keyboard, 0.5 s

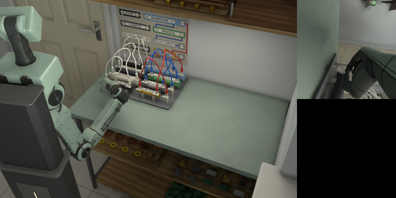R -258 1181 1527, 22 47 85, -92 -18 34, 0, tips 24 44 129, 25 62 131, 8 52 88, -13 48 78. Base. Camera 1249, -3 65 76, 100 4 0

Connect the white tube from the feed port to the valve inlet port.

> a2 r10 s3 thumb 0 -2 2 index -1 3 2 middle 0 1 -6 ring 0 1 -5
